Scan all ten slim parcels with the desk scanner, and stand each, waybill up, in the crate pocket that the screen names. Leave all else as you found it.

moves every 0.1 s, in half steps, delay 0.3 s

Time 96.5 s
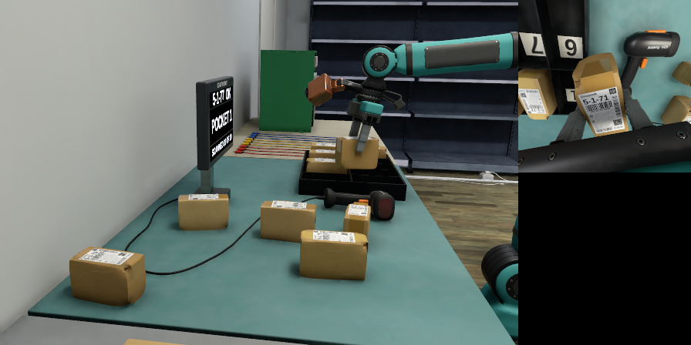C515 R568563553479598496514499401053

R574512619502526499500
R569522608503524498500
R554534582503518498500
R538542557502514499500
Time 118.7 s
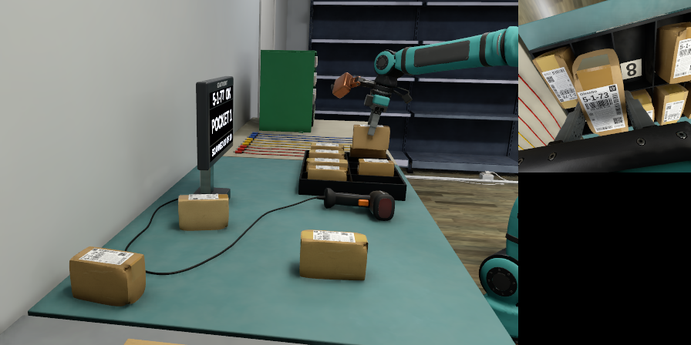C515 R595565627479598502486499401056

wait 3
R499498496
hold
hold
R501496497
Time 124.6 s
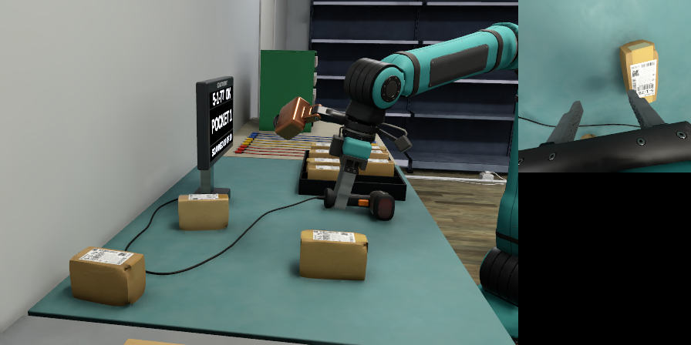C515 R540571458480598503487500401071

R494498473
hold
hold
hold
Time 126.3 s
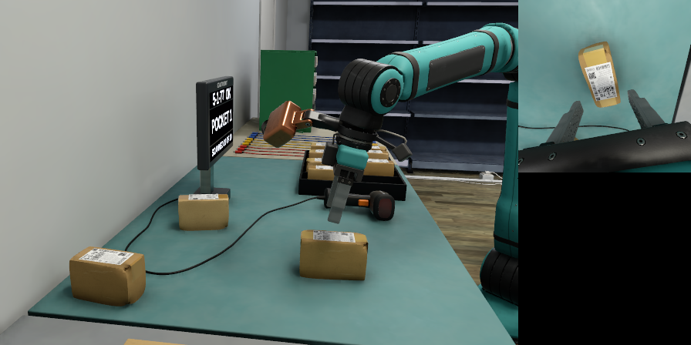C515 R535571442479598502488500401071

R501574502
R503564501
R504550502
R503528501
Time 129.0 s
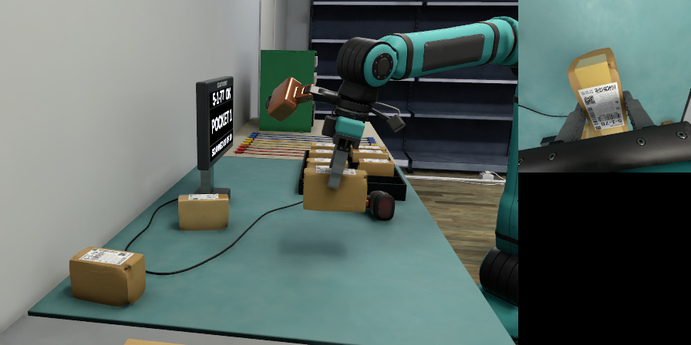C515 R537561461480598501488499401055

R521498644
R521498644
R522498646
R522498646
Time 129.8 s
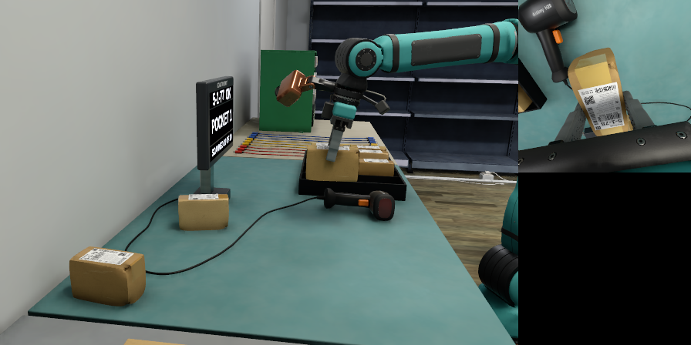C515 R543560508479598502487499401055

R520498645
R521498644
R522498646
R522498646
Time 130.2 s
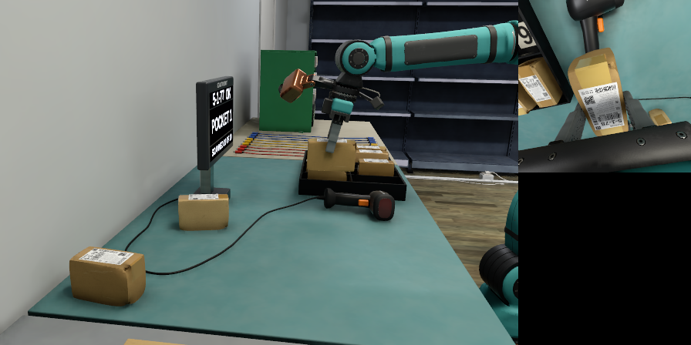C515 R547560535479598502487499401055

R521498647
R520498645
R520498645
R520498645
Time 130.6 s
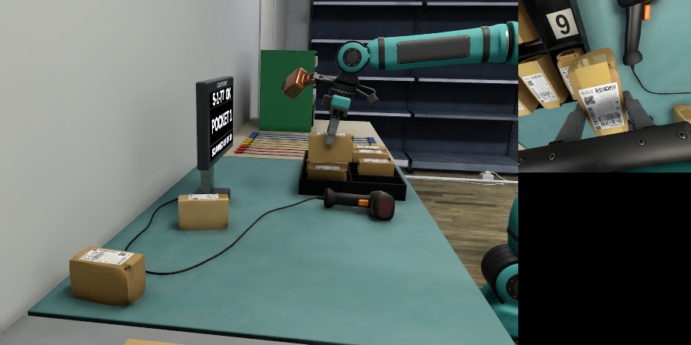C515 R550560559479598502487499401055

R520500645
R521500647
R521498647
R521498647
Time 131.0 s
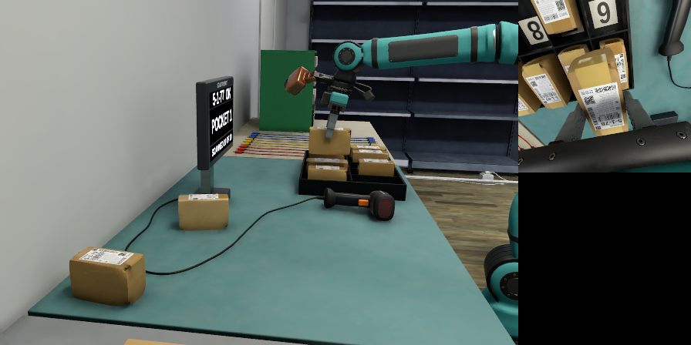C515 R553560583479598502487499401055

R520498645
R520500645502502499500
R520500645
R520500645
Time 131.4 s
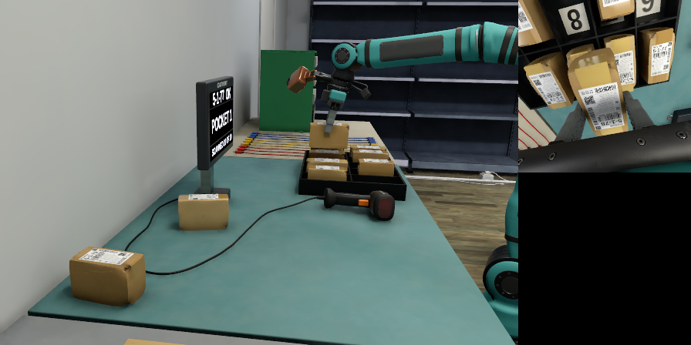C515 R556560607479598502487499401055

R518502639
R516504629
R513508607
R512512583
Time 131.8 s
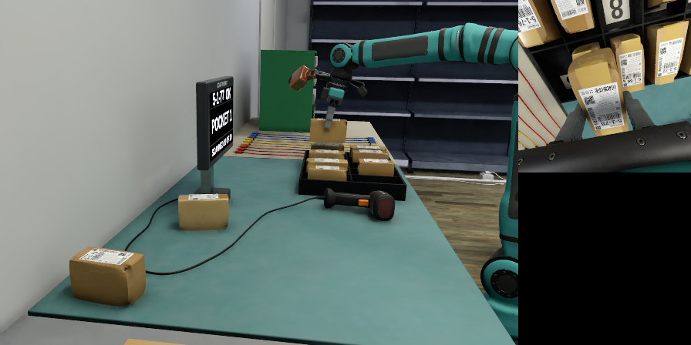C515 R559560631479598502486499401055

R509508549
R505504523
hold
hold
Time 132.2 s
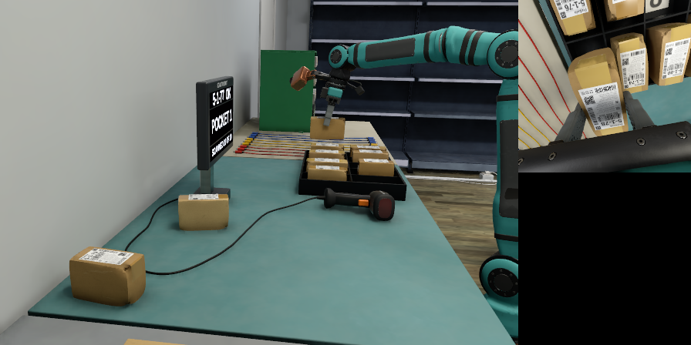C515 R561561650480598502486499401055

hold
hold
hold
R499496496
hold
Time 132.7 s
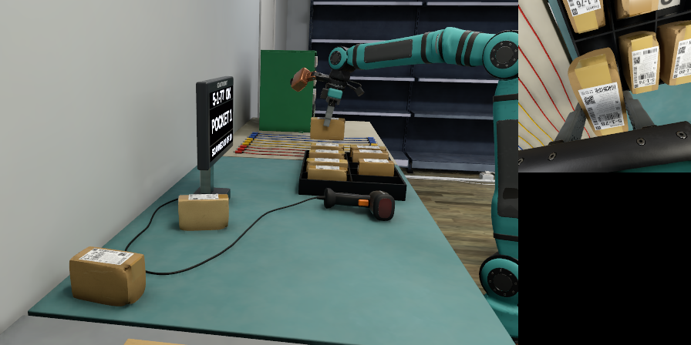C515 R562562654480598503486500401055

R499496496
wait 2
R501526497
R502554496
R502584496
R503594498
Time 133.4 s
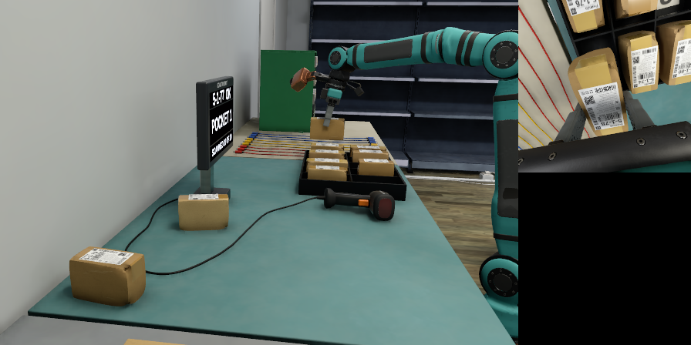C515 R562562653480598503486500401055

R505588497
R505578497
R503558498
R503544498
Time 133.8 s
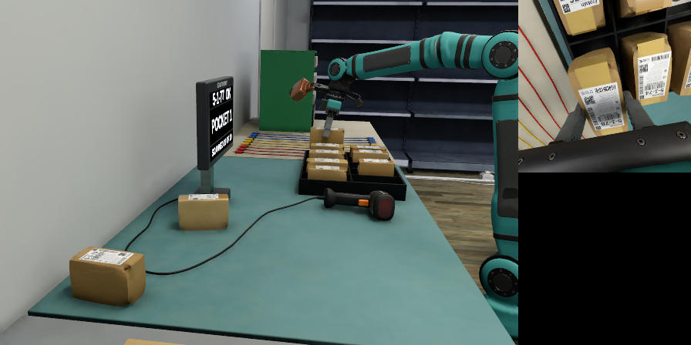C515 R562574653480598503486500401055

R502524499
R501510497500500500510
R501500497500500500509
hold
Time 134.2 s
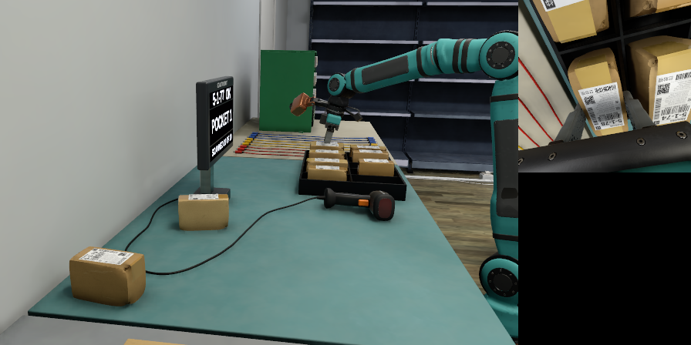C515 R562585653480598503486500401055

hold
hold
hold
R501454497
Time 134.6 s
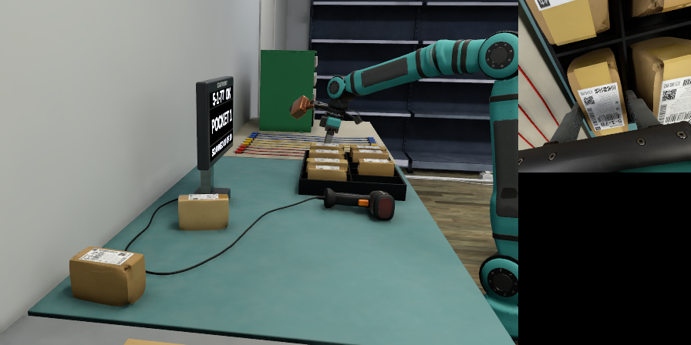C515 R562587653480598503486500401064

R500416493501500502507
R496400464
R491418429
R486450392499502503500
R482474368501502504500
R480490357
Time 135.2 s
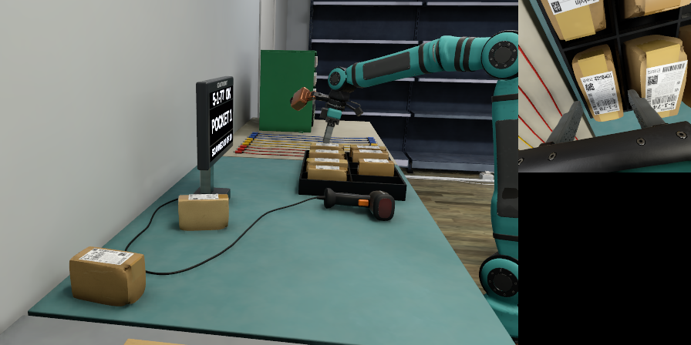C515 R562579653479598503486500401071

R478496354501500504500
R475496354
R475496354499502506500
R472496353
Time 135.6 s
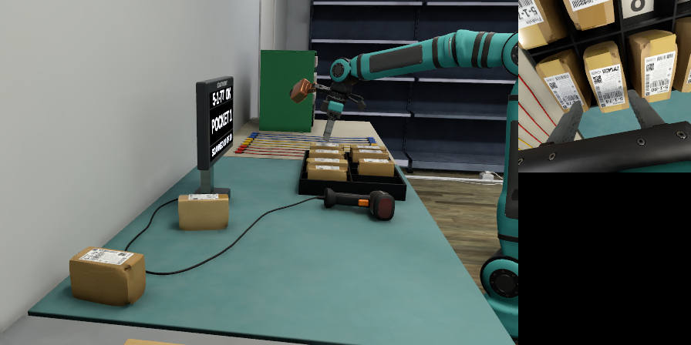C515 R560571636478597503485500401071

R470498354499502506500
R467498356
R464498356501502504500
R461496358501502504500
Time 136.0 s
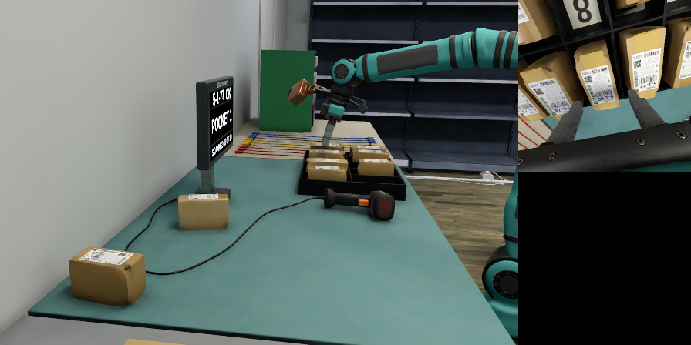C515 R555571609476597504485500401071

R458498357499502506500
R456498358499500506500
R453498361499500506500
R450496360499500506500
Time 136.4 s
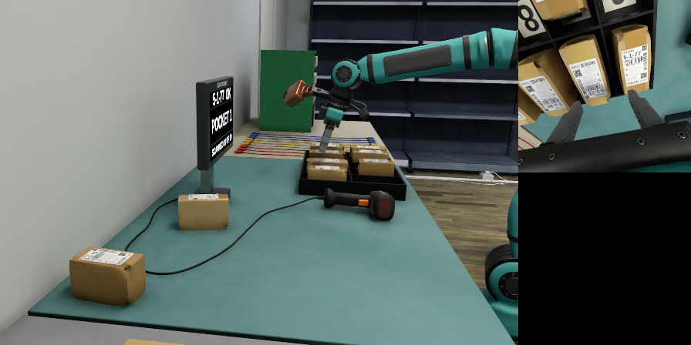C515 R549571585474596505483501401071

R447498362499502506500
R444496362
R443496363499502506500
R441496364
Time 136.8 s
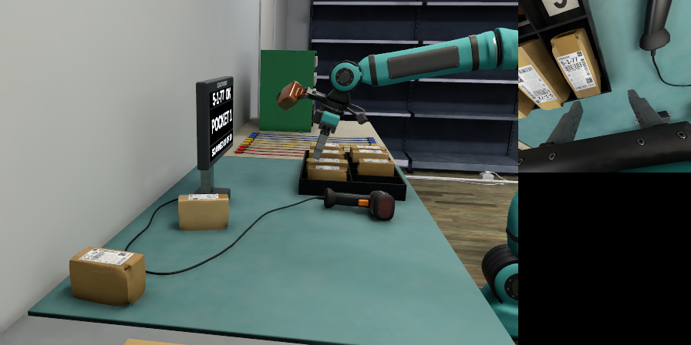C515 R542571562471596506483501401071

R438498366499500506500
R435498366501500504500
R431498368501502504500
R430498369501502504500
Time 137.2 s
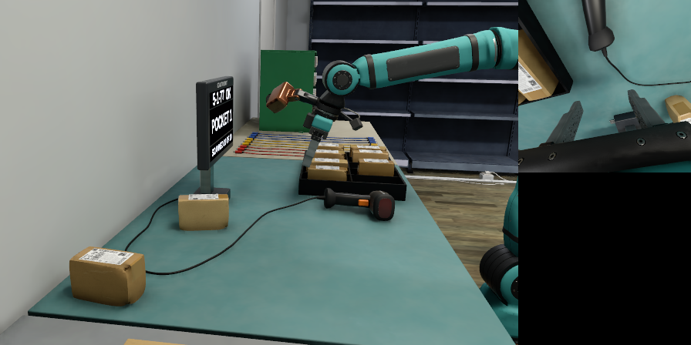C515 R532571539469595506482500402071

R429498372499502506500
R426496374
R424498375499500506500
R421496377
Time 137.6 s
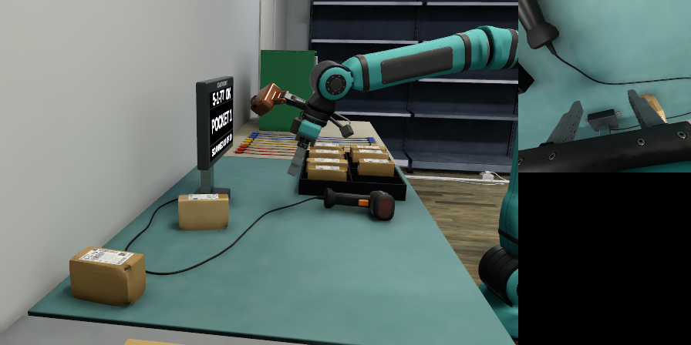C515 R521571517467594507481501402071

R421496377499502506500
R419496378499502506500
R418496379
R414498382501500504500
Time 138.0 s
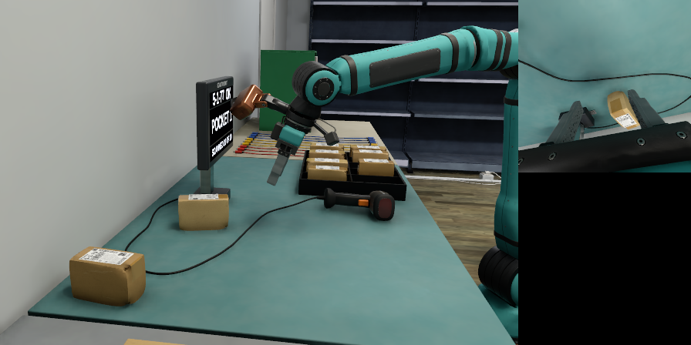C515 R509571496465593508480501402071

R412498386501500504500
R410498387501502504500
R409496388499502506500
R407496389499502506500
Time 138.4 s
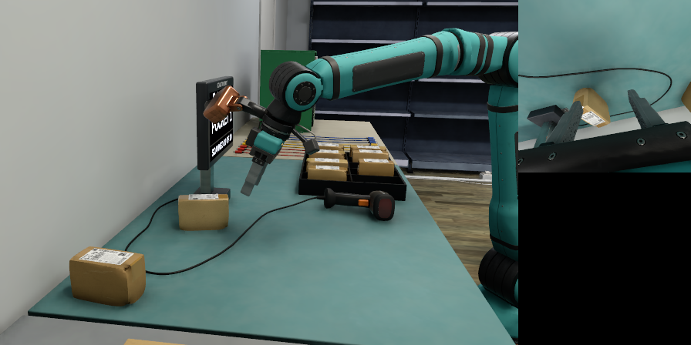C515 R495570476463592508479500402071

R405496390499500506500
R404496391501500504500
R404496391501500504500
R402496392501502504500
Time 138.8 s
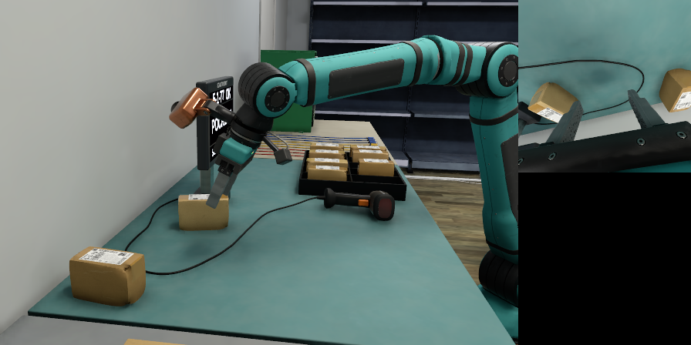C515 R481571459461592509478500402071

R403496394500502507500
R408496398
R415496405
R428496421501500504500
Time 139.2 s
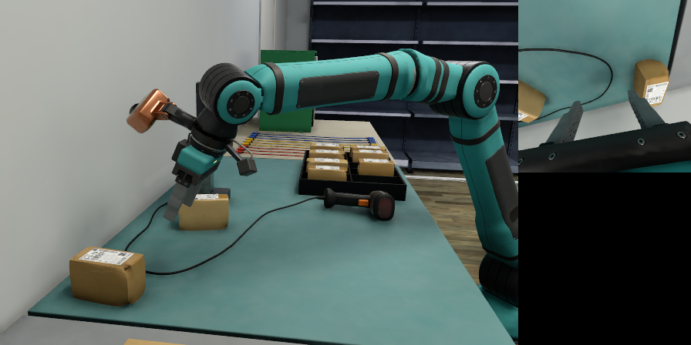C515 R465570441459591509478500402071

R444498437
R466496463
hold
R498494497
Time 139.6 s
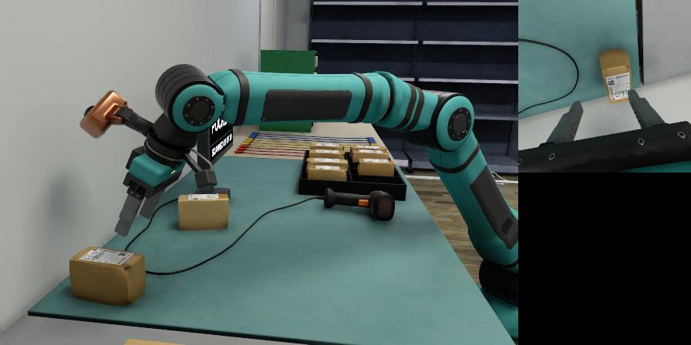C515 R448570422457590510477500403071

hold
hold
hold
hold
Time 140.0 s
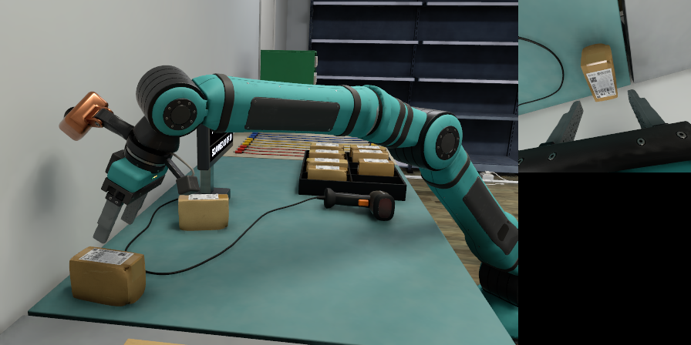C515 R443570417456589510477500403071

hold
R504496502
R505494504
hold
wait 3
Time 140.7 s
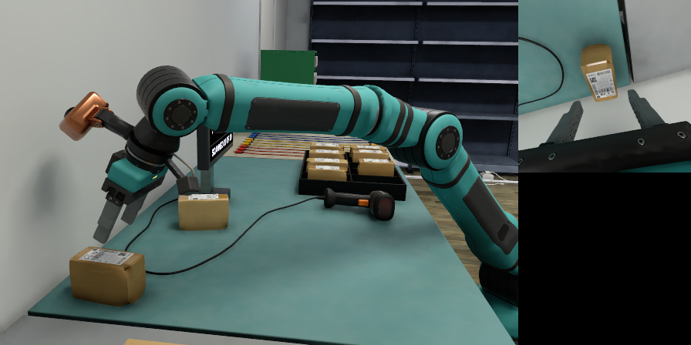C515 R443570417456589510477500403071

R501524502500502500496
R501552502
R499574503
R499576503500500500497
R501564502
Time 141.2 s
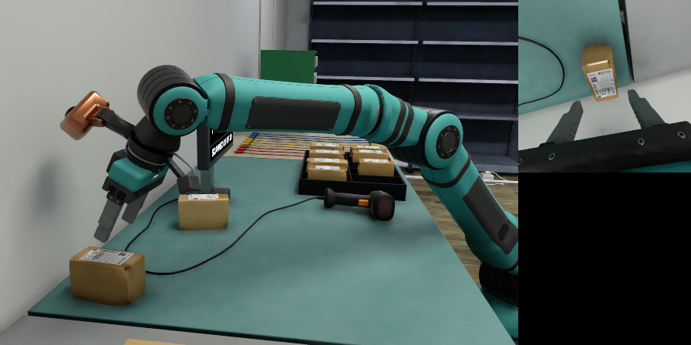C515 R444571418456589510477500403067

R501550502
R503528501
R503512501
hold
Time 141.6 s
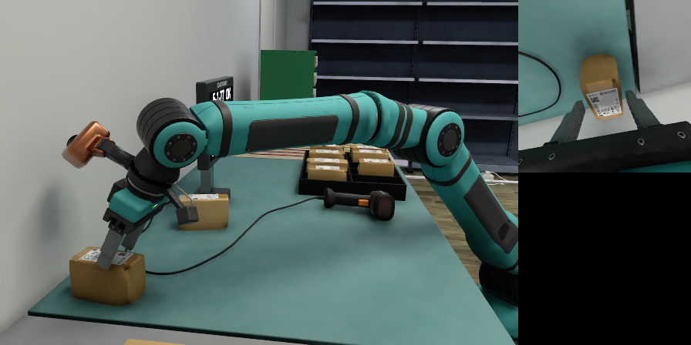C515 R443583418456589511476500403064

R503498501500500500496
hold
R503496501500500500496
hold
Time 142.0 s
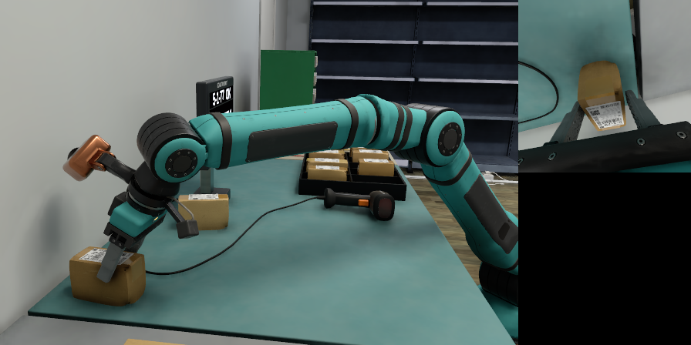C515 R443587418456589511477500403064

R503496501498500501496
hold
R503496501500500500496
hold
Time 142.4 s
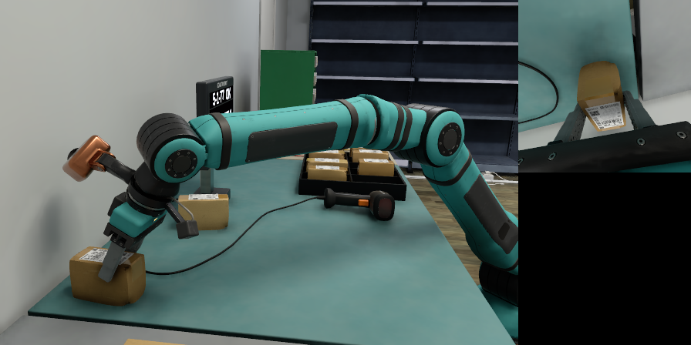C515 R443588418456589511476500403056

R503496501500500500506
hold
hold
R506462506
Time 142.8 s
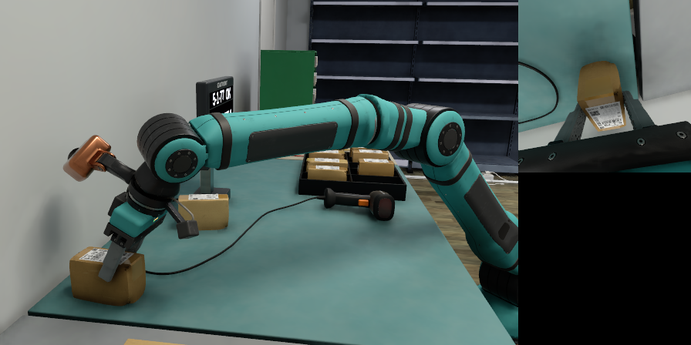C515 R443588418456589511476500403056

R509428511
R523392528
R539382544501500502506
R556394566
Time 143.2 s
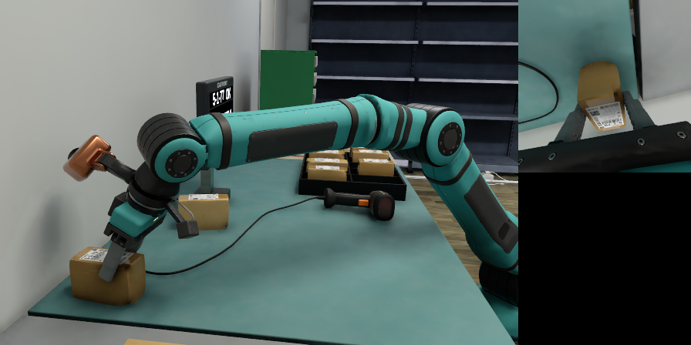C515 R443587418456589510476500403055

R571414582501498502500
R581442597
R589462604
R592480607500498500500
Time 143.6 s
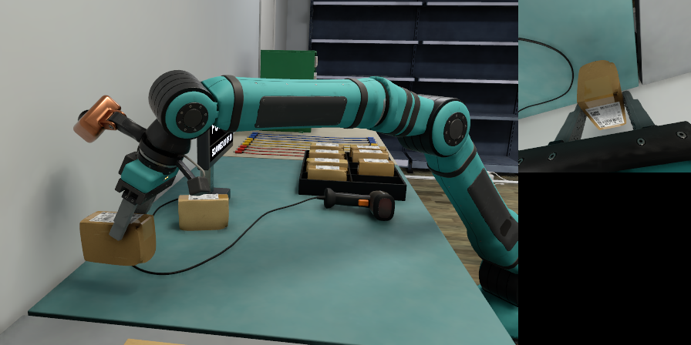C515 R448570424456589511476500403055

R594490608
R594494608
R594494608
R593494611500498500500
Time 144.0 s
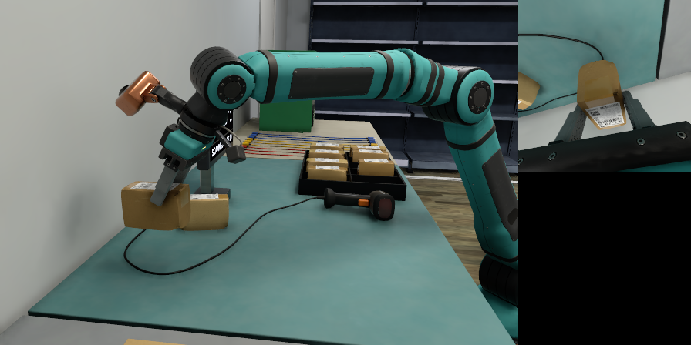C515 R459563438455589510477500403055

R595496610
R595496610
R594496608
R594496608
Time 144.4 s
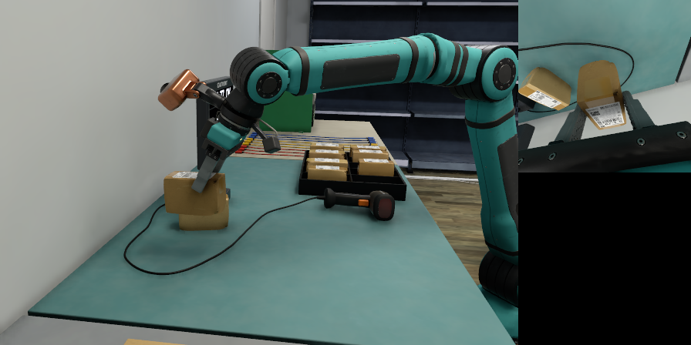C515 R474563456456589510478500402055

R594496608500498500500
R595496610
R594496608
R593496611
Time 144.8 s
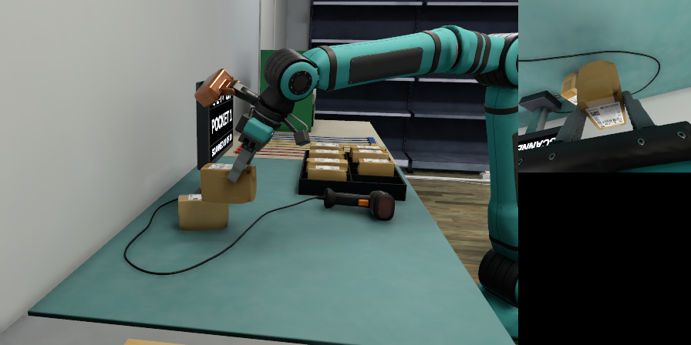C515 R489563475455589509479500402055

R592496609502498499500
R592496609
R594496608
R594496608
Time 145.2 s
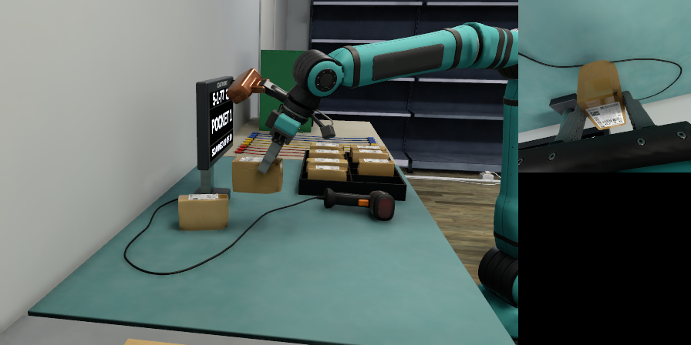C515 R506563495455589508480499402055

R594496608500498500500
R593496611
R593496611
R594496608
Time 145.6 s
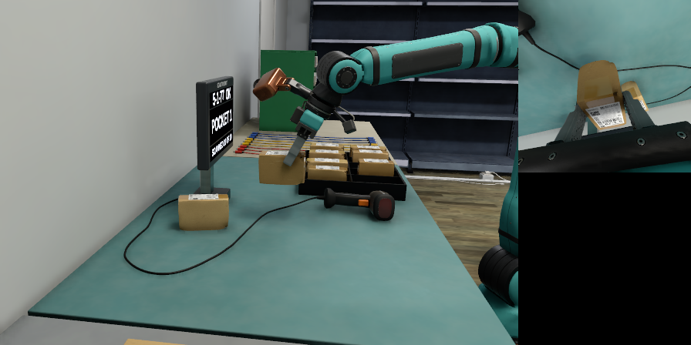C515 R519563511456589508481500402055

R594496608
R594496608503498501500
R592496609
R594496608
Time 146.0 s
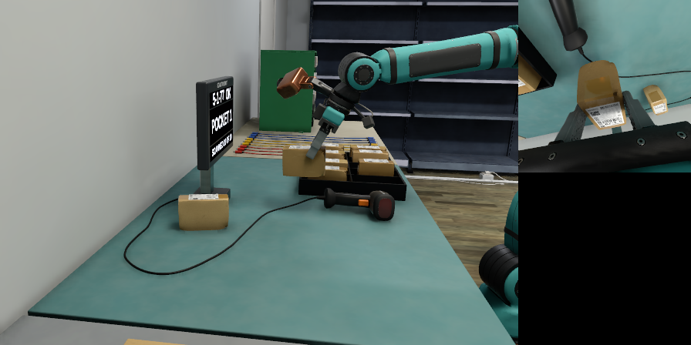C515 R536563532455589507482499402055

R592496609
R592496609500500500500
R592498609500498500500
R592498609
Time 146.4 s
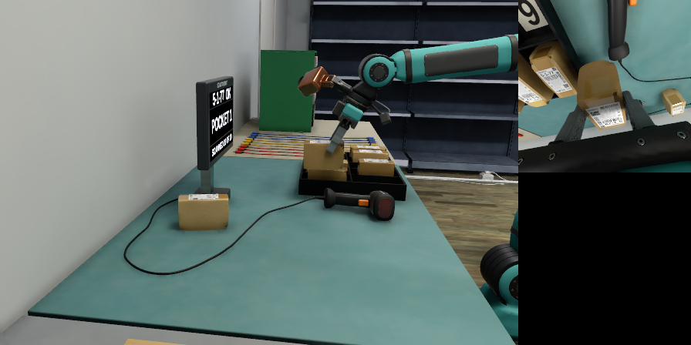C515 R549563547455589507483500401055

R594498608
R594496608
R592496609
R592496609502498499500
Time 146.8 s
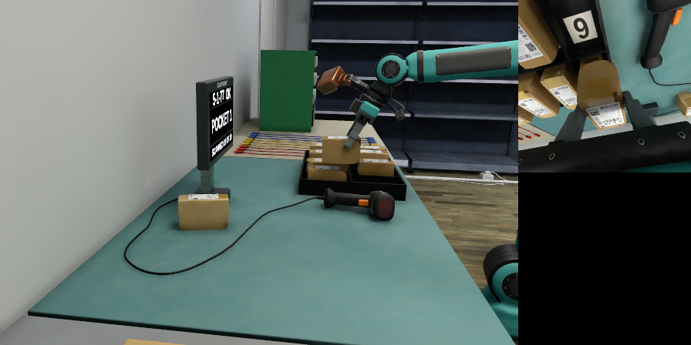C515 R564563566455589506484499401055

R591498608
R587500603
R580502596
R569508582502500499500
